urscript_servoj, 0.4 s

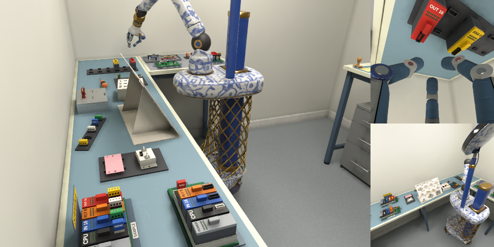R joints 40 27 -21 98 20 29 -71, 391 -484 180, 27 -39 -88, 96 6 27, 29, tips 0 -22 147, 20 11 147, -20 11 147. Torso joints 581. Base. Camera 645 1538 578, -27 -85 -45, -95 30 0
servoj([0.6912, 0.4683, -0.3659, 1.7115, 0.3482, 0.5125, -1.2430])
rq_move(202)
set_thumb([0.000, -0.022, 0.147])
set_index([0.020, 0.011, 0.147])
set_middle([-0.020, 0.011, 0.147])
set_torso([0.581])
set_base([0.000, 0.000, 0.0000])

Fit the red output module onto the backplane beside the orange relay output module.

servoj([0.7102, 0.6483, -0.3991, 1.3939, 0.2935, 0.9140, -1.1567])
rq_move(203)
set_middle([-0.019, 0.011, 0.147])
